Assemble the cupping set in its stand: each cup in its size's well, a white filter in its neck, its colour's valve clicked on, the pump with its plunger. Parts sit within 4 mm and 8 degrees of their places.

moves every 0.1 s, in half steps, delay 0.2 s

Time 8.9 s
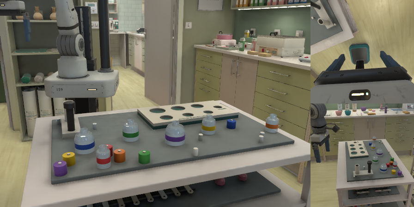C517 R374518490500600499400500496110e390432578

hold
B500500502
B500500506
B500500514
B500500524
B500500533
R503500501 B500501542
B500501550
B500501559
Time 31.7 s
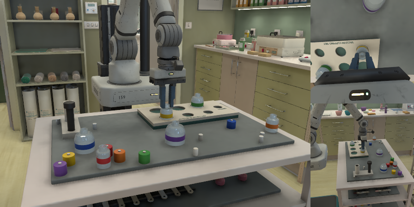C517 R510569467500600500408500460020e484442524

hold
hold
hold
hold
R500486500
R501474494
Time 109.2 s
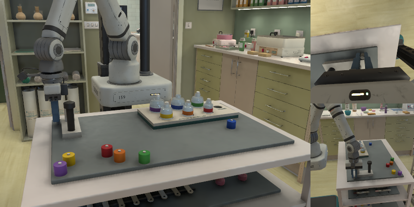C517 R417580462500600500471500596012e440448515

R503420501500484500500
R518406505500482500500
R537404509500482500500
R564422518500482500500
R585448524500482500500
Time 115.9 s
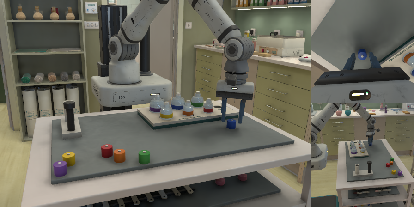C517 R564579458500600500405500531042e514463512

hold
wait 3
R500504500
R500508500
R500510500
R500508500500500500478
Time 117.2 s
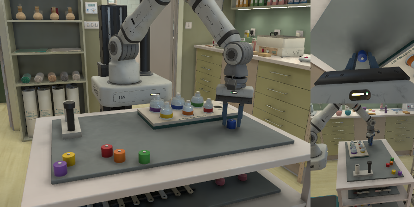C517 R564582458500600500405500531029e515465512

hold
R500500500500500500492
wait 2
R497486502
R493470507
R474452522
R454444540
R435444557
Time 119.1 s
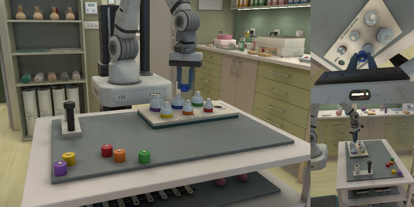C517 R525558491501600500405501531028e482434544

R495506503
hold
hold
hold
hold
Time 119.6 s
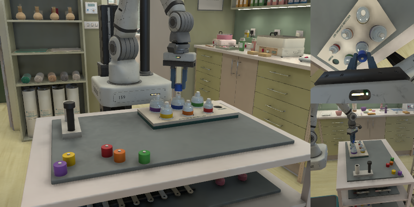C517 R522560494500600500405500531028e482434544

hold
R500504500
R500510500
R500514500
R500514500
R500514500
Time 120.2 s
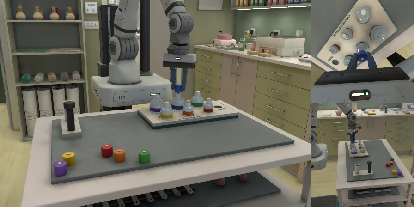C517 R522561494500600500405500531028e483435543

R500514500
R500514500
R500514500
R500516500
R500516500
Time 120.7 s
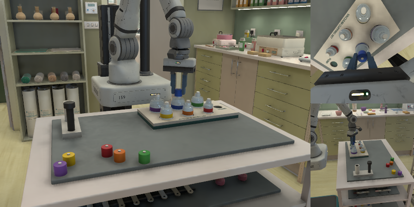C517 R522565493500600500405500531028e485436541

R500516500
R500518500
R500520500
R500518500
hold
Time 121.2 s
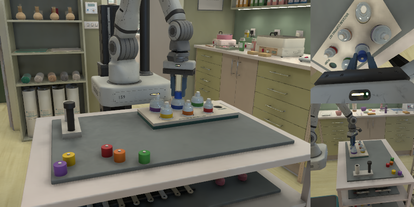C517 R522567494500600500405501531028e486436539

hold
R500508500
R500502500501500502515
R500500500
hold
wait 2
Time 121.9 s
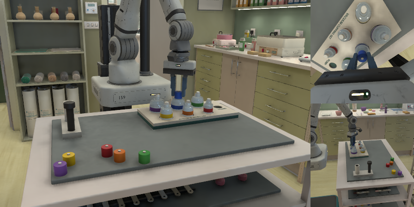C517 R522567493500600500405500531028e486436540

hold
hold
hold
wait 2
R500484500
R499470496
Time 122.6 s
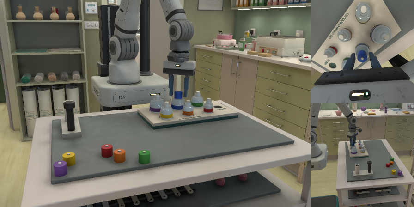C517 R522567493500600500405500531043e486436540

R494460480
R487458458
R478474426
R470492403
R468508392500502500500
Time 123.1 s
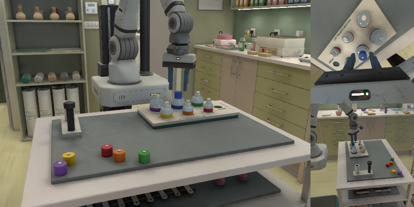C517 R520558487500600500405500531043e482435540

R467512390
R468516392
R468520392
R467522390
R465520391
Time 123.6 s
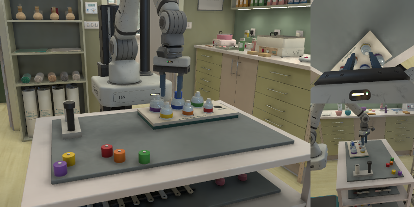C517 R512561459500600501405500532043e483443521

R466520393
R468522392498502501500
R468524392
R468524392
R469528394
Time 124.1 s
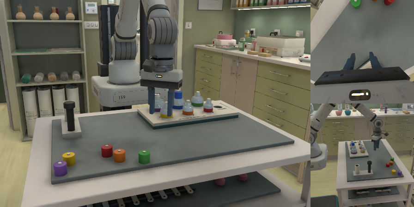C517 R503566430500600500405500532043e482457502

R469532398499502498500
R474536412
R478536430
R487530458
R493524478
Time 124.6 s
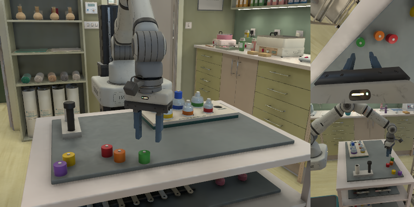C517 R495574404500600501406500533043e479476485

R497516492
R499508496
hold
hold
R501500502
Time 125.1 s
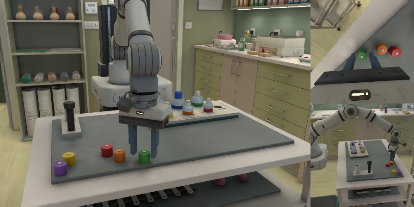C517 R493579399500600500406500533043e479480482

hold
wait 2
R501504502
R501508502
R500510500
R500508500500502500478
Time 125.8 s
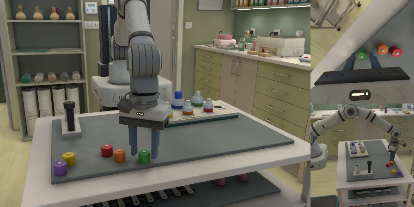C517 R494580400500600500406500533043e479481482

R500506500
hold
hold
R500500500
hold
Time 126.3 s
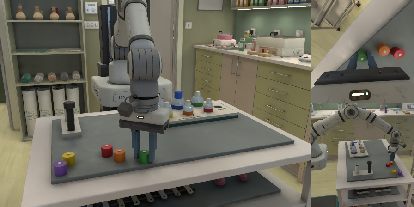C517 R494582400500600500406500534029e479481481

R500500500500500500491
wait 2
R504490507
R509478518
R520470542
R528468565
R537468583
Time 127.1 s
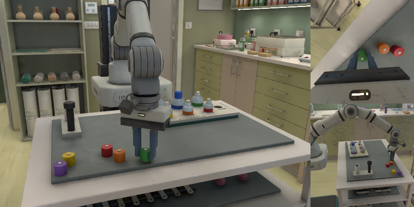C517 R495579402500600500406500534028e480476485

R544468593
R546470599
R546472599
R546474599
R547476598
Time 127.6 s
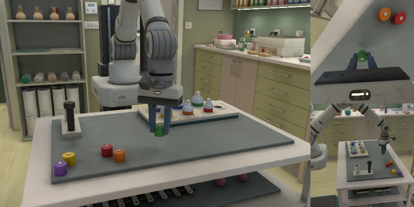C517 R506571425500600499406500534028e485458501

R547476598501498502500
R546474599
R545474598
R545476598
R546476596
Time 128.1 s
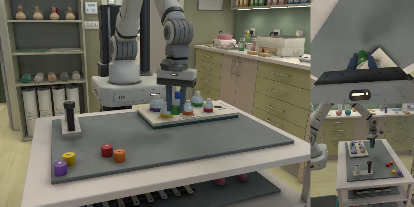C517 R518565451499600499406500533028e488446518

R547476598
R546476599
R546480599
R547484598
R545488595
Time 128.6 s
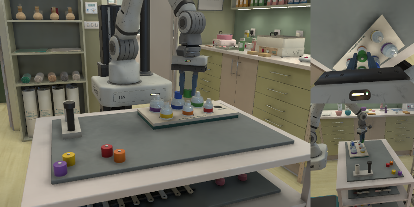C517 R530559478499600500406500533028e489438536

R539496582
R531506566
R521514543
R513516523
R504512509
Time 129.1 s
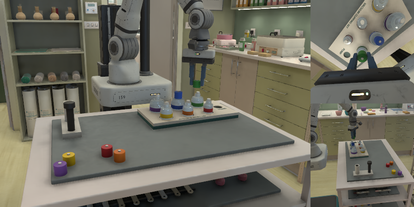C517 R540558499499600500406500533028e490436545

R502508503
hold
hold
hold
hold
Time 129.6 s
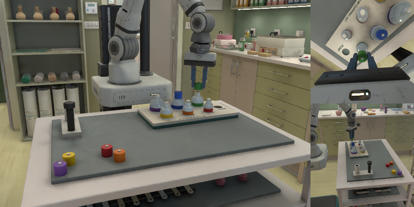C517 R542560501500600500406500533028e491437544

hold
R499506498
R499510498
R500514500
R498514501
R498514501
R500514500
R500516500
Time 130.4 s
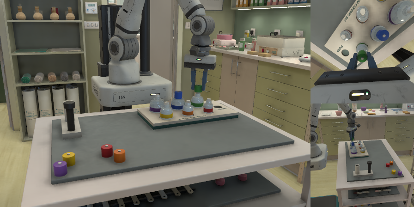C517 R541563501500600500406500533028e493437543

R500516500
R500514500
R500514500
R500516500
R500520500
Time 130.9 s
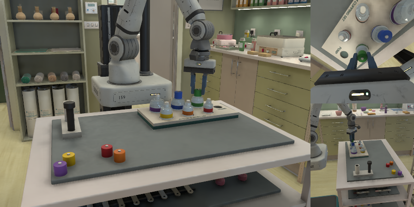C517 R541567501500600500406500533028e495439541

hold
hold
R500510500
R500502500498500501514
R500500500
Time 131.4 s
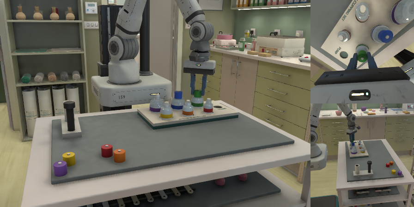C517 R541567501500600500406500533028e495439541

hold
hold
hold
hold
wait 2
R500486500
